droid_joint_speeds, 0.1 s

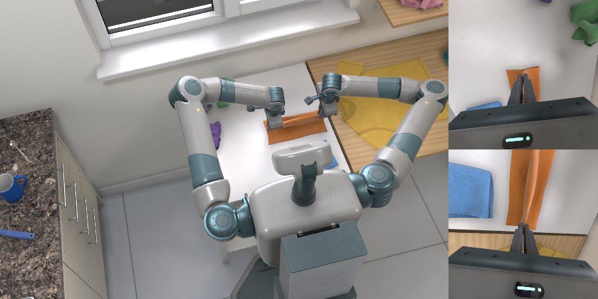R joints 83 53 -88 121 -107 85 -21, 564 -260 853, 21 0 -98, 98 0 21, 4. L joints 108 6 -118 105 88 -62 8, 564 -46 854, 21 0 -98, 98 0 21, 5. Torso joints 637. Base. Camera -530 254 2536, 52 -5 -85, -22 -97 -8

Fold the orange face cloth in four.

[-0.05, 0.05, -0.02, 0.12, -0.14, -0.04, 0.09, 0.96, 0.00, -0.03, -0.04, 0.11, -0.16, 0.02, 0.20, 0.96, 0.000, 0.000, 0.000, 0.00]
